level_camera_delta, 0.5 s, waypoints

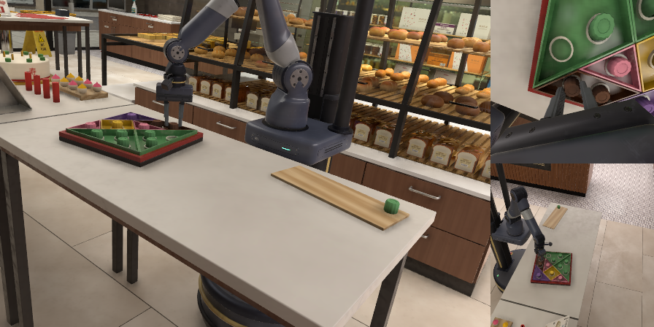R -189 394 1311, 1 100 1, -99 1 -16, 31. Base. Camera 1269, 4 36 93, 99 -11 0

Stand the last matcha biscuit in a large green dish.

R501497499500500500512
